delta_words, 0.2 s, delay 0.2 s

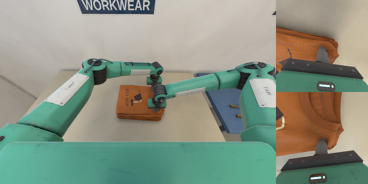R 118 602 290, 0 100 -1, 100 0 1, 0. L 121 601 489, 0 100 0, 100 0 1, 0. Base. Head 0 53. Camera 683, 0 80 60, 100 0 0

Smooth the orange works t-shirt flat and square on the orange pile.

R right 12 down 2 near 1 tipaway 0 open 1 L right 10 near 1 tipaway 0 open 1 B500500500 E500500
